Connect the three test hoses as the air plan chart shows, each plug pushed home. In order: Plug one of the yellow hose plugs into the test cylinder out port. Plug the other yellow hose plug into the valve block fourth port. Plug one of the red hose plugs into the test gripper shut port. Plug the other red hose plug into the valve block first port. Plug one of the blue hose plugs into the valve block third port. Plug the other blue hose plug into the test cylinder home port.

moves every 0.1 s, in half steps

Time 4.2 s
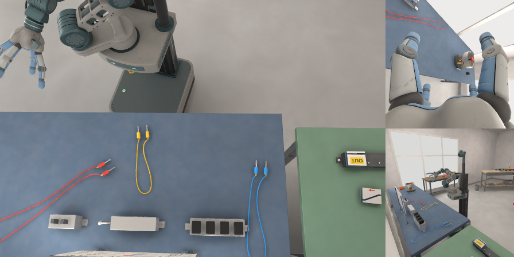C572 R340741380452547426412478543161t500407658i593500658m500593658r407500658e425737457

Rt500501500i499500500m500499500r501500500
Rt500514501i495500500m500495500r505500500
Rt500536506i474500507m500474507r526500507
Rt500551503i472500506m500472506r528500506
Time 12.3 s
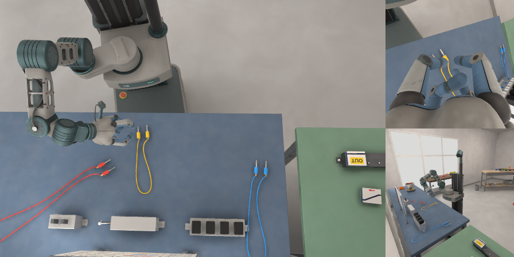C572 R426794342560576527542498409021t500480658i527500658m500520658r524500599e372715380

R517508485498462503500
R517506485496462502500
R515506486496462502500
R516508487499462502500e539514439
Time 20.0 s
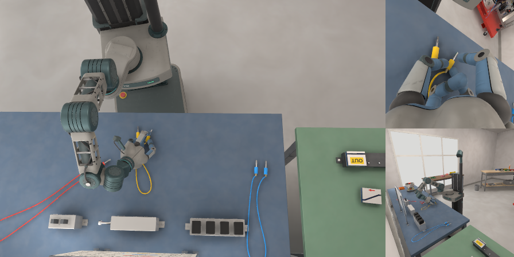C572 R439819337532565569591499459008t500484657i537500657m500511656r524500599e402735335

R499506487507530497500
R500504490507526497500t500503499
R501504491504518498500
R502504494501510498500
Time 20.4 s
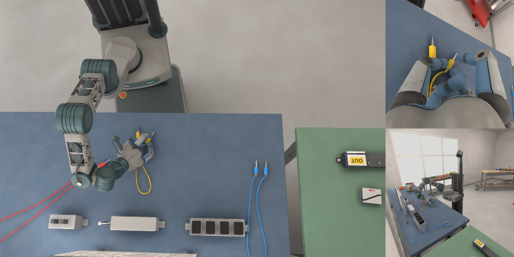C572 R439819335543562566584500445009t500483657i537500657m500511656r524500599e397736335

hold
hold
hold
R501504498t500498500i502500500m500502500
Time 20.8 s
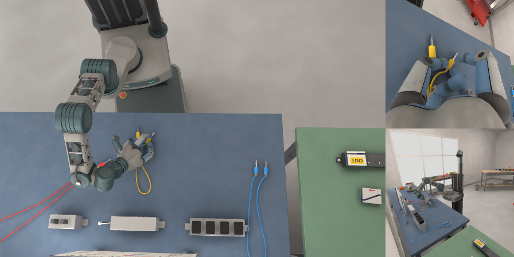C572 R439819335544562565583500444009t500483657i537500657m500511656r524500599e396736335

Rt500497500
Rm500502500
Rt500496501m500502500
Rt500496501m500502500
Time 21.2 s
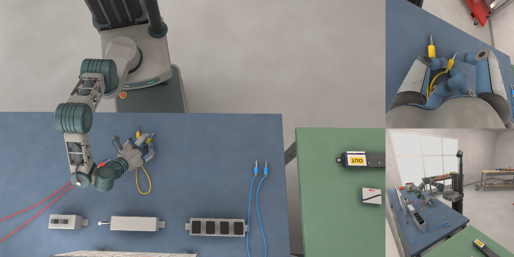C572 R440820335544562565583500444013t500482657i539500657m500514656r524500599e396736335

Rt500495502m500502500
Rm500502500
Rt500496502m500502500
Rt500497502m500502500
Rt500499502m500502500
Rm500502500
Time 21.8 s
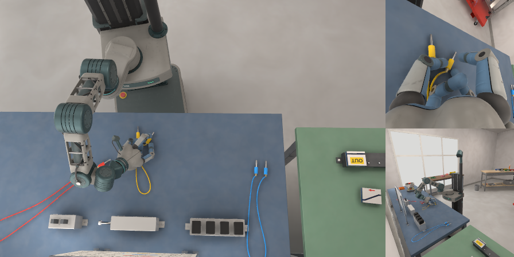C572 R439819335544562565583500444016t500482657i539500657m500517656r524500599e396736335

Rm500502500
Rt500495501i498500500m500502501
Rt500497500i498500501
hold
Rt500497500i498500501m500501501
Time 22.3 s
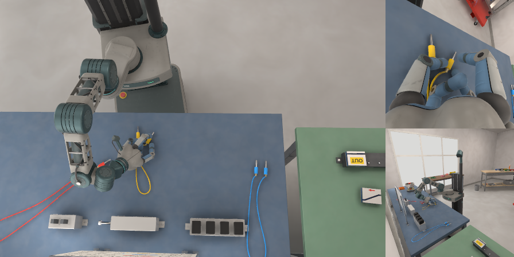C572 R440820335544562565583500444019t500482657i537500658m500519657r524500599e396736335

Rt500496500
Rt500496501i498500501
Rt500496502i498500500m500502501
Rt500499502i497500500
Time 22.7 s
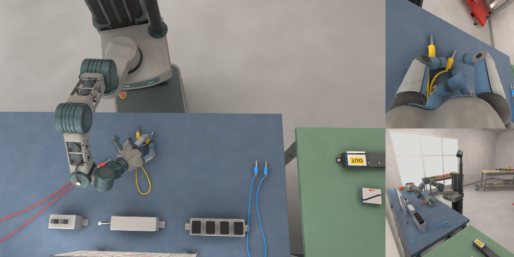C572 R440820335544562565583499444021t500480657i535500659m500519657r524500599e396736335

Rt500501501i496500500m500503502
Rt500502501
hold
Ri496500499m500501500
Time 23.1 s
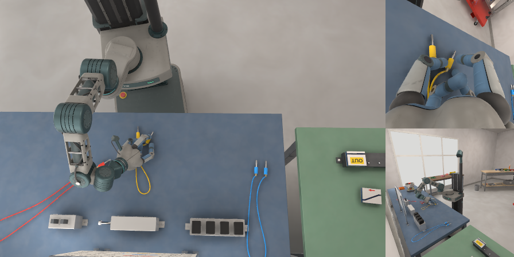C572 R439819335544562565583500444020t500481658i531500659m500520658r524500599e396736335

Ri496500499
Ri496500499m500500499
R502504501500496500500
R499504504500490500500
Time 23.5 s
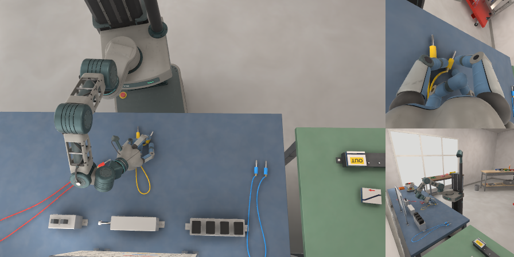C572 R439819335543562566584500445019t500482658i527500658m500520657r524500599e396737334

R501504506500488500500
R498504506500490500500m500500501
R499504504500494500500
hold
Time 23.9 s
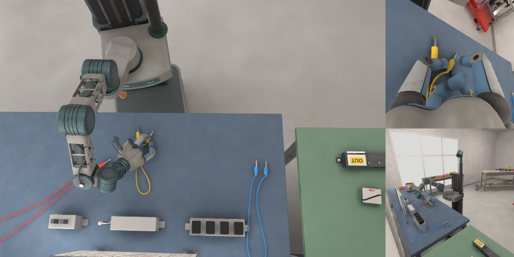C572 R439820336538562568587500451017t500484657i527500658m500520657r524500599e398738334

Rm500500502
hold
hold
hold
Rt500501500i502500500m500499500
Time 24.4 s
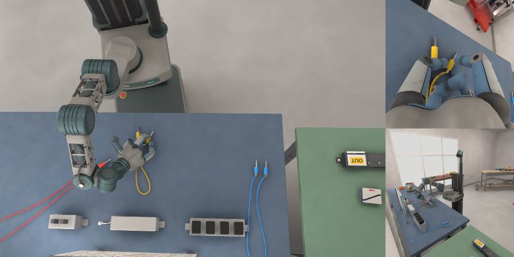C572 R439819336539562568587499451017t500483657i527500658m500519658r524500599e398737334

Rt500507501i505500500m500491497
hold
Rt500507501i506500500m500492497
Rt500508499i506500500
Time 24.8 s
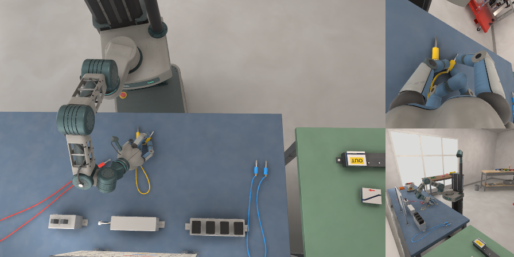C572 R438819336538562569587500451008t500488660i533500658m500515658r524500599e398738334

Rt500508497m500493497
Rt500507495m500492497
Rt500500498
Rt500495499
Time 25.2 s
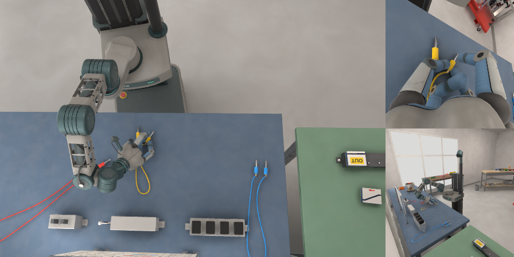C572 R438819336538562569587500452008t500488658i536500658m500515658r524500599e398738334

R503506499t500495499
Rt500498498m500492497
Rt500501498m500493497
Rt500505499m500493497
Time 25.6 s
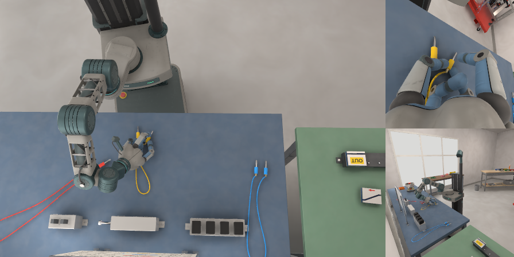C572 R439820336538562569587500451009t500484657i537500658m500512657r524500599e398738334

R497504501t500507500m500493497
Rt500501500
R500504500m500495498
R500502500t500499499
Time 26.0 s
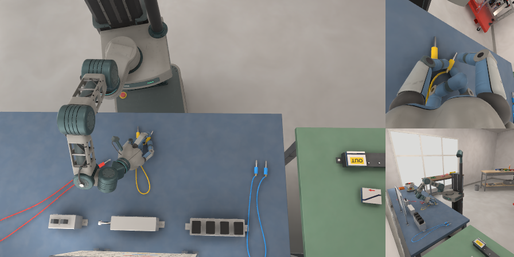C572 R439819336538562569587500451008t500485657i537500658m500513657r524500599e398737334

R500502500
R500500500e506492502
Rt500502500
R500498500
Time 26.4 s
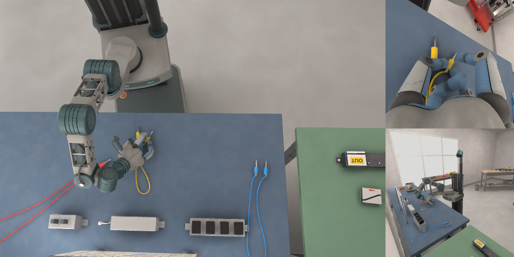C572 R439819336538562569587500451009t500484658i537500658m500512657r524500599e399737334

hold
R500496500
R502494501t500502499
R500492500
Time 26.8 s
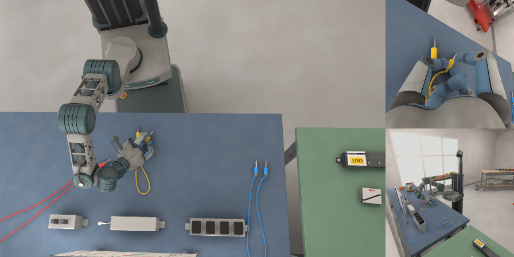C572 R439818336538562568587500451009t500484658i537500658m500512657r524500599e399736334

R500486500
R500478500
R500468500
R499462502e514484507
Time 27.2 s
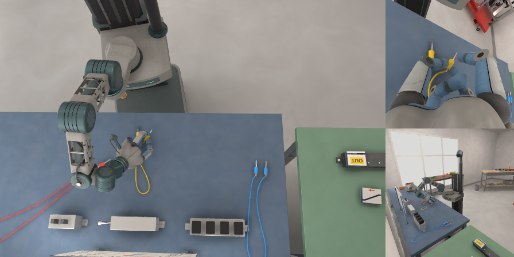C572 R439813336538562568587500451009t500484658i537500658m500512657r524500599e400734335

R501474503e517488507
hold
hold
hold
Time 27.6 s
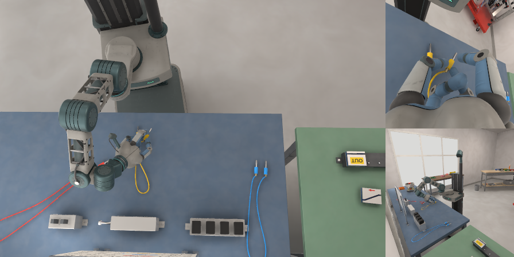C572 R439811337538562568587500451009t500484658i537500658m500512657r524500599e402733336

hold
R500500493500508500500
R499498487500518500500
R498498484500528500500
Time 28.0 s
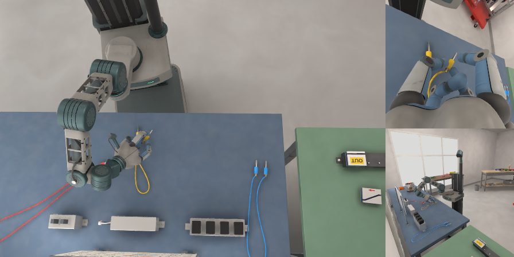C572 R439810335544562565583500444009t500484658i537500658m500512657r524500599e400732336

R501498481500534500500
R500498478500538500500
R500498478500540500500
R500498478498540499500
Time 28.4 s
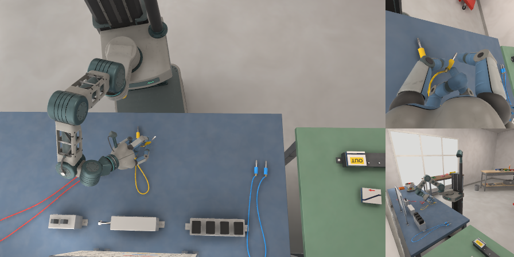C572 R440810330560562551564500423009t500484658i537500658m500512657r524500599e395728341

R499498480498538499500
R501498481500538500500
R502498479500538500500
R502496479499538502500
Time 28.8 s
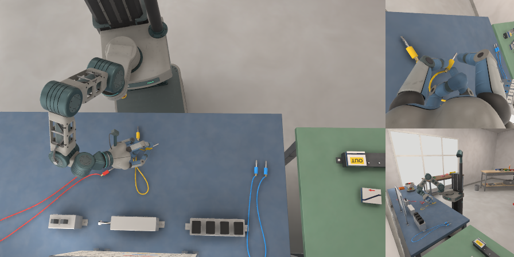C572 R440810325572562532540500409009t500484658i537500658m500512657r524500599e391723346

R502496479499538502500
R502498479500540500500
R502498479500538500500
R501498481500538500500
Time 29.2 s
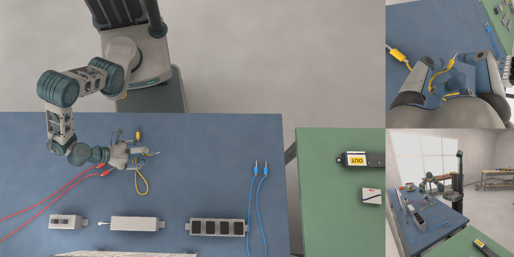C572 R441809320578562510513500401009t500484658i537500658m500512657r524500599e390718352

R505496482500538500500
R503498481500538500500
R503498481500538500500
R505498482500538500500
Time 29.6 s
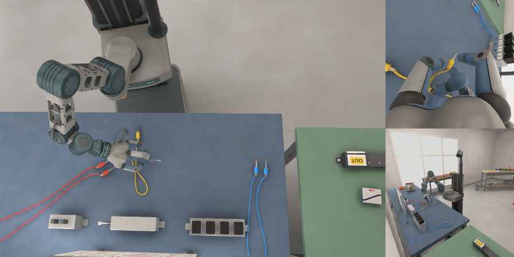C572 R442809315577562488485500401009t500484658i537500658m500512657r524500599e391714358

R506498480500538500500
R506496480500538500500
R503498481499538502500
R506498485499532502500
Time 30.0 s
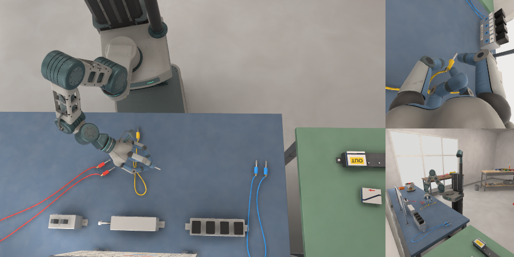C572 R443809311571562467458500409009t500484658i537500658m500512657r524500599e396711364

R505498486500526500500
R505498486500524500500e541496518
R504498483500528500500e562498523
R510498485500534500500e570498528
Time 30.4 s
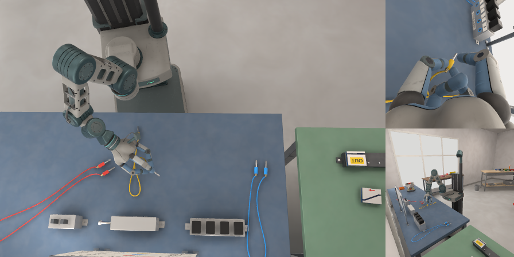C572 R443808307563562454441500419009t500484658i537500658m500512657r524500599e404709368

R508498481499538502500e568498532
R506498480499538502500e564498531
R507498478500538500500e565498529
R507498478500538500500e565498529
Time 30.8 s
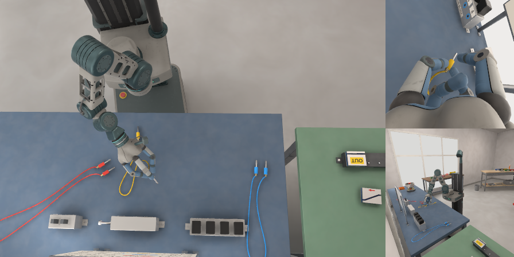C572 R444808303550562440423500436009t500484658i537500658m500512657r524500599e418709374

R507498478499540502500e565500529
R507500478499540502500e567498533
R510498478502538501500e568500534
R510498478502538501500e570502536
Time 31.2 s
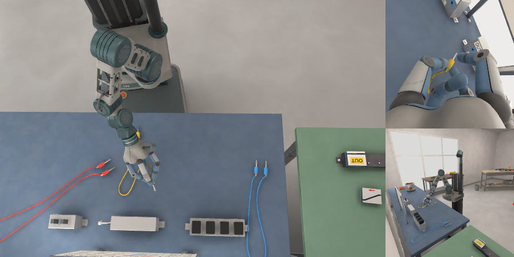C572 R446808297529563428407501463009t500484658i537500658m500512657r524500599e431709381

R509498477499540502500e568504532
R509498477499540502500e564506527
R508502467499538502500
R507508454499536502500
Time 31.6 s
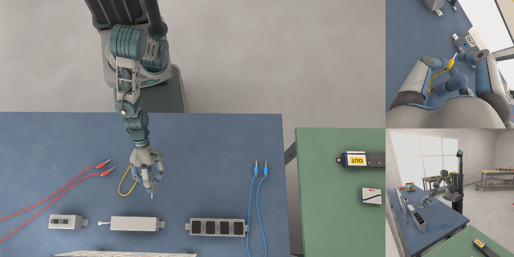C572 R446808292510562422401500487009t500484658i537500658m500512657r524500599e444710385

R505514446500526500500
R503518449502514501500
R500516464
hold
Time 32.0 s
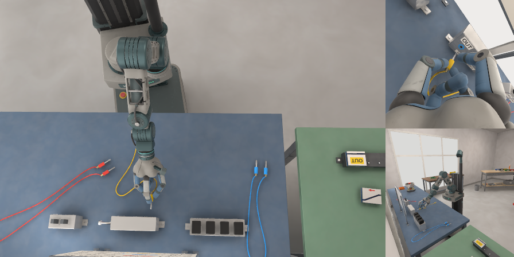C572 R447811282501563422400500499009t500484658i537500658m500512657r524500599e448714379

hold
hold
hold
R496500481500496500500
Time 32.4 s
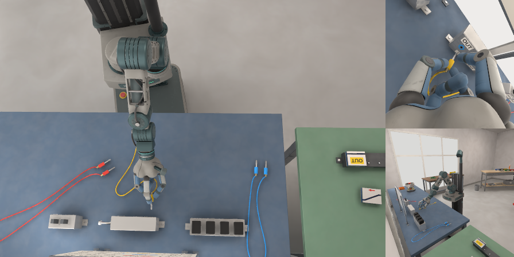C572 R447811282501563422400500499009t500484658i537500658m500512657r524500599e449714378

R494500467500494500500
R492502466500496500500
R497500476500496500500
R500498483
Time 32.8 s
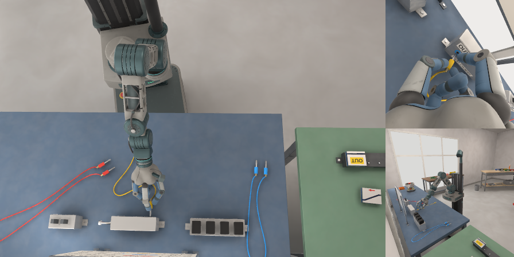C572 R446811275503563422400500496009t500484658i537500658m500512657r524500599e446716374

R500500486
R500500486
R499500487
hold
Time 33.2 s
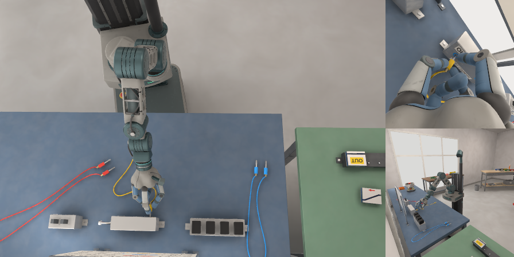C572 R446811273503563422400500496009t500484658i537500658m500511657r524500599e446717372

R499500497
R499504497
R501508496
R501508496
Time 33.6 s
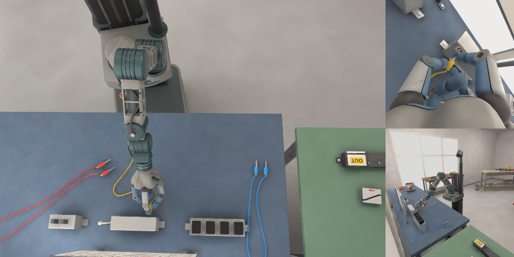C572 R446812272503562422400500495009t500483658i537500658m500511657r524500599e446717371

hold
hold
R500502500500502500500
R500502500500504500500
R500502500500504500500
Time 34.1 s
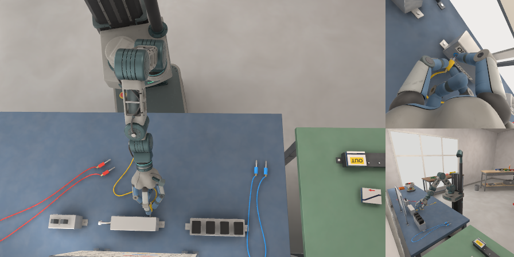C572 R446812272503562422400500497009t500484658i537500658m500511657r524500599e446717371

R500504500500504500500
R500504500500504500500
R501504503500504500500
R501504503500506500500
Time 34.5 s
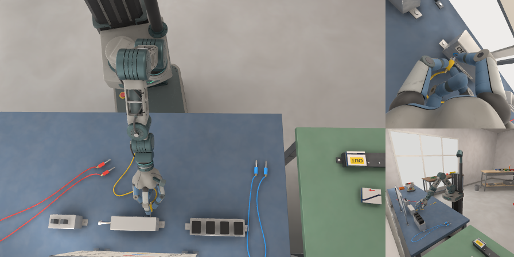C572 R446812272500562422400500499009t500484658i537500658m500511657r524500599e448718371

hold
R501506506500504500500
R503510509
R504510515
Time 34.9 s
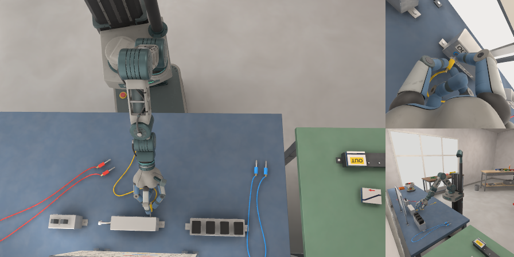C572 R446813273498561421400500502010t500483658i537500658m500512657r524500599e449718371

R503506517
Rt500502500
Rt500501500
hold
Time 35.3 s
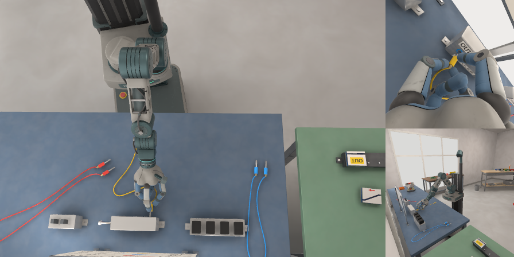C572 R447814275498562421400500502007t500484658i537500658m500510656r524500599e449718372

Rm500497499
hold
hold
Rm500496498
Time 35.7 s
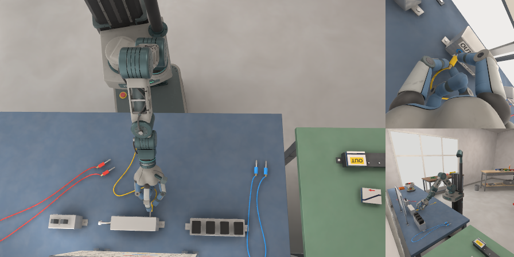C572 R447814275498562421400500502006t500484658i537500658m500510656r524500599e449718372

hold
hold
hold
Rt500506499i490500500m500500502
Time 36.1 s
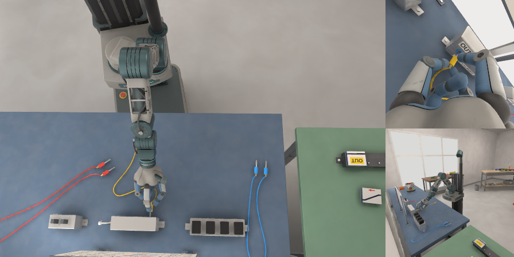C572 R447814275498562421400500502006t500484658i537500658m500509656r524500599e449718372

Rm500501503
Rt500507499
Rt500509498m500497501
Rt500510497m500494498
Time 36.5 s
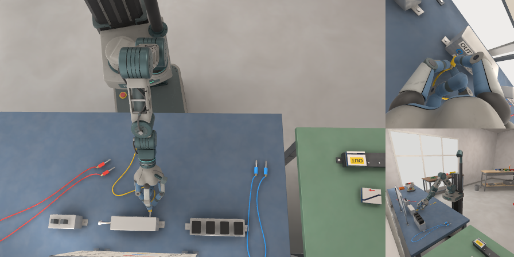C572 R447814275498562421400500502004t500490658i527500658m500513661r524500599e449718372

Rt500510496m500491495
Rt500508495m500493495
Rt500506495m500493495
Rt500503494m500491494
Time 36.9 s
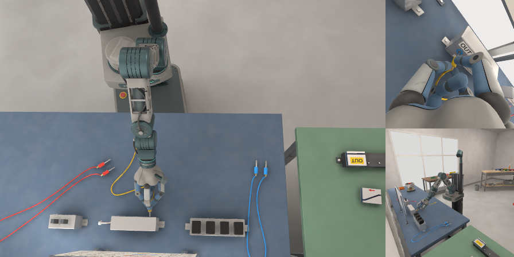C572 R447814275498562421400500502003t500493657i527500658m500515660r524500599e449718372

hold
hold
hold
R500494500
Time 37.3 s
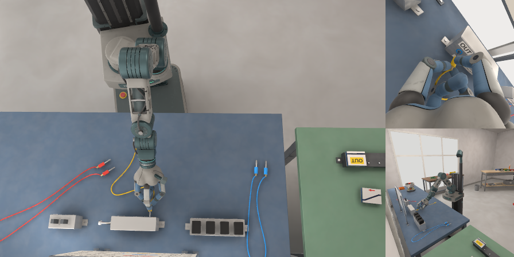C572 R447814275498562421400500503003t500491655i527500658m500513658r524500599e449718372

R501488498
hold
R501496498
R500500493
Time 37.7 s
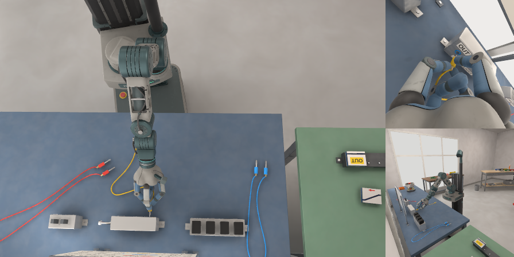C572 R447812275498562422400500503003t500491655i527500658m500513658r524500599e449717373

R500498486500500500500
R500498478
R500498476t500499505m500494499
R500496476t500500506m500491498
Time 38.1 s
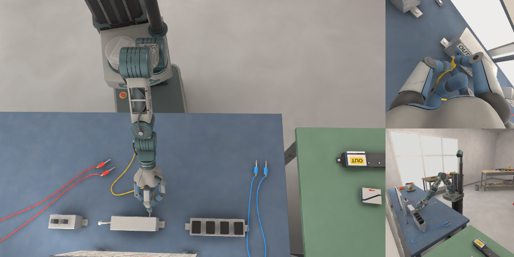C572 R447813274498563422400500503003t500491654i527500658m500513658r524500599e449718372

Rt500502505m500488498
R496496488t500502502m500485495
Rt500506498m500485494
R498498489t500510492m500485491
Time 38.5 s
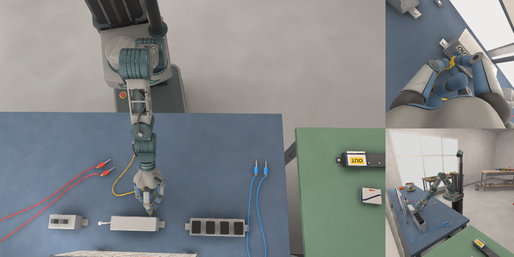C572 R447812273498563422400500503005t500486663i527500658m500510660r524500599e449718371

R501496496
R502496501
R502494504
hold
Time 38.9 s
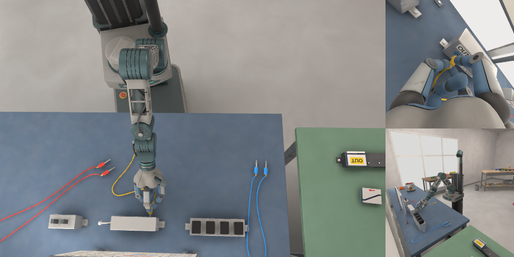C572 R447813273498562422400500503002t500488659i527500658m500508658r524500599e449718371

hold
Rt500508495m500500497
Rt500512492m500503498
Rt500515490m500503498
Rt500515489m500496495
